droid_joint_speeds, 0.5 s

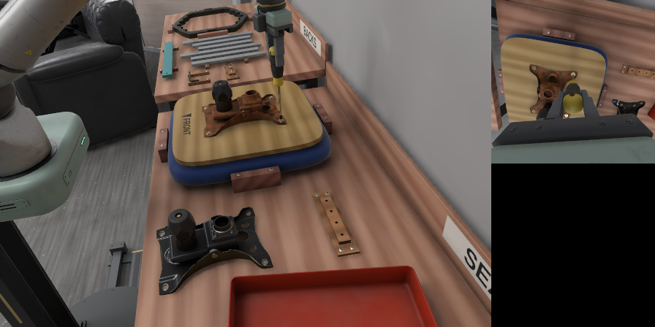R joints 10 50 45 72 -36 71 -158, 648 159 259, 1 0 -100, 24 -97 0, 31. Torso joints 559. Base. Camera 492 -770 624, 4 81 -58, 99 -13 -11

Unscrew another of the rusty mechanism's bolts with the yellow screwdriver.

[-0.07, -0.05, -0.07, -0.06, 0.09, 0.05, 0.34, 0.81, 0.000, 0.000, 0.000, 0.000]
